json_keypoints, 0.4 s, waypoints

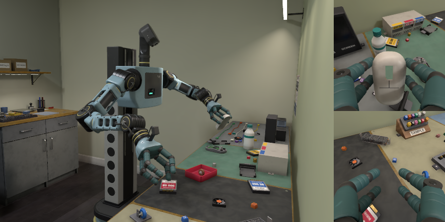R 505 -633 84, 74 -35 -58, -43 -90 0, 31, tips 19 -24 131, 19 24 131, -19 24 131, -19 -24 131. L 505 120 142, 73 -37 -57, -44 -90 1, 49, tips 18 32 131, 19 -33 131, -19 -35 131, -19 34 131. Base. Camera 830 -1293 386, -43 89 -14, 90 44 2
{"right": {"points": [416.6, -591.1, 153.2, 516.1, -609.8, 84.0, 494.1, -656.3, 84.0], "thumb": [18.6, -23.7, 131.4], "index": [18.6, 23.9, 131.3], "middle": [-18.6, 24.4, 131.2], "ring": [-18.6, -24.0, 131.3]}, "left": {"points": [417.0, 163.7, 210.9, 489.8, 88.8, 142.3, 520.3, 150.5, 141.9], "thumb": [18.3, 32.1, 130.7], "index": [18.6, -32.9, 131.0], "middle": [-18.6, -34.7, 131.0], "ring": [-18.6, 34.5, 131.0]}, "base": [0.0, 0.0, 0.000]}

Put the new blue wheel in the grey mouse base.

{"right": {"points": [398.1, -689.9, 148.6, 496.6, -713.9, 79.5, 472.2, -759.4, 79.7], "index": [18.6, 23.4, 131.3], "middle": [-18.6, 24.5, 131.1], "ring": [-18.6, -24.7, 131.2]}, "left": {"points": [417.0, 163.5, 211.1, 492.9, 95.0, 142.6, 517.1, 143.8, 142.2], "thumb": [18.3, 8.7, 124.3], "index": [19.6, 5.0, 117.0], "middle": [-17.6, 4.2, 117.0], "ring": [-17.6, -3.5, 117.9]}, "base": [-0.1, 0.0, 0.000]}
